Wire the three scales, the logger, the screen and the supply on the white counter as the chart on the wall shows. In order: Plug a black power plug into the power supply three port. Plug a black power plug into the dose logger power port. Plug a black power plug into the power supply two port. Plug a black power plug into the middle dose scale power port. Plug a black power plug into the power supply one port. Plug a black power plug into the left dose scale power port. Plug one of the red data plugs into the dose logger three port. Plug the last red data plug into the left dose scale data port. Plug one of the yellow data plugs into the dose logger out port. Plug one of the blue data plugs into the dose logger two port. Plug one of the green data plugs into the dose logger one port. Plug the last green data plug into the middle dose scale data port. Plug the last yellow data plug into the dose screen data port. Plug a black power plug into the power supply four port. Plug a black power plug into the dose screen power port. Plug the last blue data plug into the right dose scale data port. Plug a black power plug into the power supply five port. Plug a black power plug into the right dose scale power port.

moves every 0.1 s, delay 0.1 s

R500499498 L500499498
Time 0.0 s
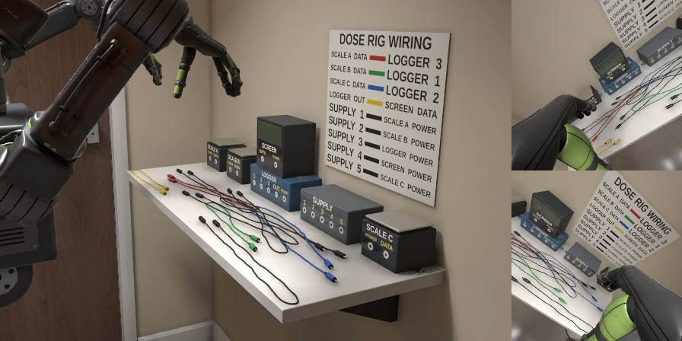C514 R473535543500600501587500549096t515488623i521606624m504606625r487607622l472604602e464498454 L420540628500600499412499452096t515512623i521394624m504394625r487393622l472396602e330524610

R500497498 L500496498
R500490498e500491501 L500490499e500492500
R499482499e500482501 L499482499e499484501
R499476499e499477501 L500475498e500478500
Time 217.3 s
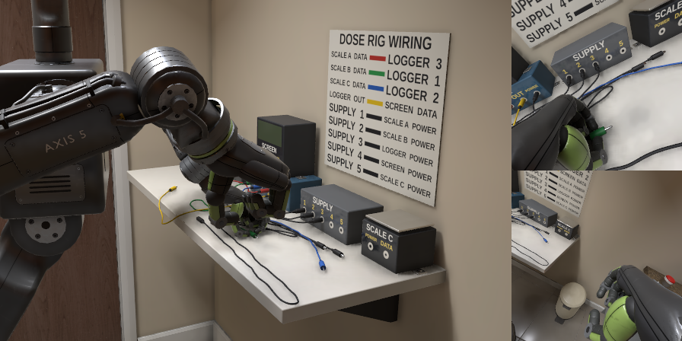C514 R500561416494597522588494548010t518529606i517565608m506543574r490540566l479539560e414541373 L497628575516597483416505446002t517466607i518441608m506456574r490460566l479461560e433552631

Lt501498498i501504498
Lt502487492i503512492m500500497r500500497l500500498
Lt503477486i504518486
Lt503476485i505520484m500500497r500500497l500500497
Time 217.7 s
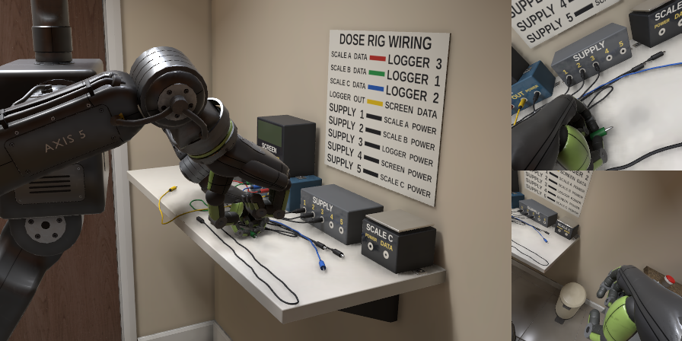C514 R500561416494597522588494548010t518529606i517565608m506543574r490540566l479539560e414541373 L497628575516597483416505446000t518465605i519444607m507456573r490460565l479461559e432552631

Lt503475484i505522483m500500497r500500497
Li505523483m500500497r500500497l501499498
L499497501m500500497r500500497l501499498
L499483502500499500500i506523482m500500497r500500497l501499498e500488502
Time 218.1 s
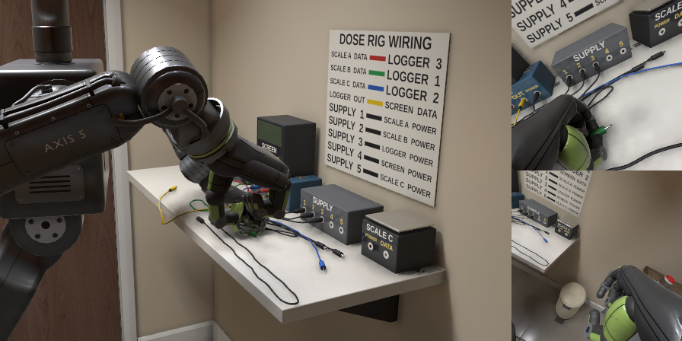C514 R500561416494597522588494548010t518529606i517565608m506543574r490540566l479539560e414541373 L497628575516597483416505446000t518464606i519444608m507456569r490460561l479460556e432552631

L498468507500497500500e494481505
L491462523500491501500i506523481m500500497r500499497l500500498
L484465540500485501500
L480476552501481500500m500500497l500500498
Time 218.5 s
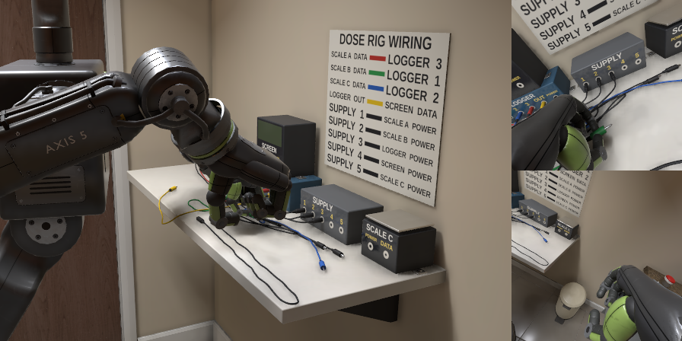C514 R500561416494597522588494548010t518529606i517565608m506543574r490540566l479539560e414542373 L495615582517597485421505438000t518463606i518444608m507456566r490459558l479459553e428546633

L478486559501479500500
L476492561500476500500m500499498r500499499l500499498
L476494560500474500500
L475496559501473500500
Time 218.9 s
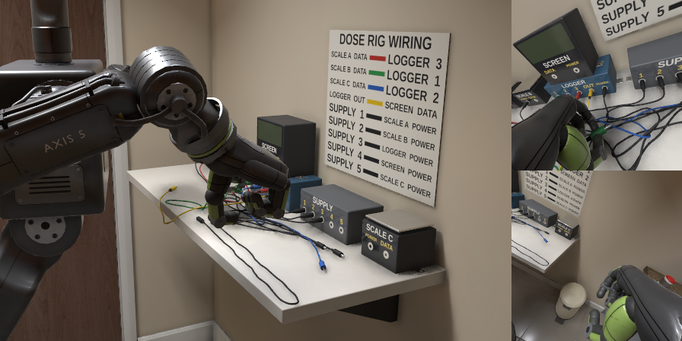C514 R499561416494597522588494548010t518529606i517565608m506543574r490540566l479539560e414542373 L484609607521597492446505416000t518463606i518444608m507456563r490459557l478459551e407542637

L475498559501472501500r499499499
L475499559501471501500
L475500559501471500500
L476501559501472500500
